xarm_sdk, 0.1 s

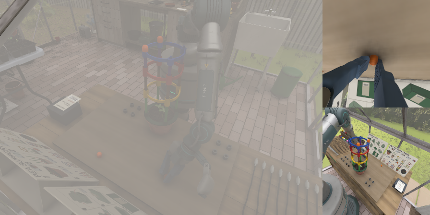R 587 361 852, 48 -15 -86, 30 96 0, 19. Base. Camera 885 570 1533, -57 -49 -66, -68 73 4
arm.set_servo_cartesian([587.4, 361.4, 851.9, -179.7, 30.2, 162.9])
arm.set_gripper_position(180)
base.move(0.0, 0.0, 0.0)

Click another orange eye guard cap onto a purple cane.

arm.set_servo_cartesian([587.6, 361.5, 851.7, -179.7, 30.1, 162.9])
arm.set_gripper_position(0)
base.move(0.1, 0.3, 0.0)
